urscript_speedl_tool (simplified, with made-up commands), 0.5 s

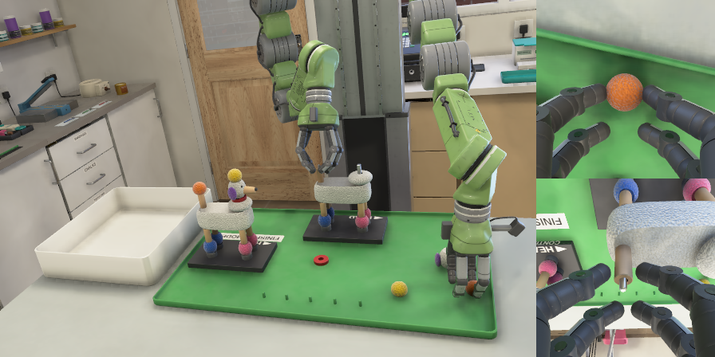R 50 464 1096, -14 90 -41, 95 0 -32, 19, tips 19 -19 146, 18 16 146, -18 12 146, -18 -9 147. L 285 618 802, -6 100 2, -13 1 -99, 27, tips 18 20 147, 18 -23 147, -18 -21 146, -18 19 147. Base. Camera 647, -6 40 92, 99 15 0

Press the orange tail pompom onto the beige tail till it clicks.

right: speedl(in_tool([0.000, 0.000, 0.000, 0.00, 0.00, 0.00]), a=5)
right: rq_move(211)
right: set_thumb([0.000, 0.004, 0.000])
right: set_index([0.000, 0.000, 0.000])
right: set_middle([0.000, 0.004, 0.000])
right: set_ring([0.000, -0.007, 0.000])
left: speedl(in_tool([0.000, 0.000, 0.000, 0.00, 0.00, 0.00]), a=5)
left: rq_move(197)
left: set_thumb([0.000, 0.004, 0.000])
left: set_index([0.000, -0.004, 0.000])
left: set_middle([0.000, 0.011, 0.000])
left: set_ring([0.000, -0.014, 0.000])
set_base([0.000, 0.000, 0.000])
